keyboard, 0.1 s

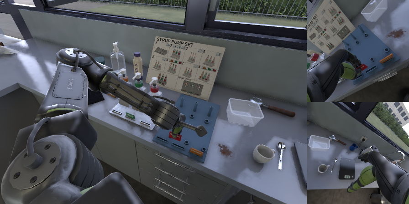R 491 203 209, 0 100 0, 74 0 67, 96, tips 15 -12 123, 21 106 124, 4 106 125, -13 107 122, -28 104 102. L 88 496 373, -3 100 0, -47 -2 -88, 0, tips 15 -39 123, 23 -54 125, 5 -53 125, -10 -40 61, -21 -40 55. Base. Head 48 41. Camera 575, 0 66 76, 100 0 0

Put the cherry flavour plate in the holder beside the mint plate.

L> a16 f2 w14 j1 ring 0 -1 -1 little -1 0 -2
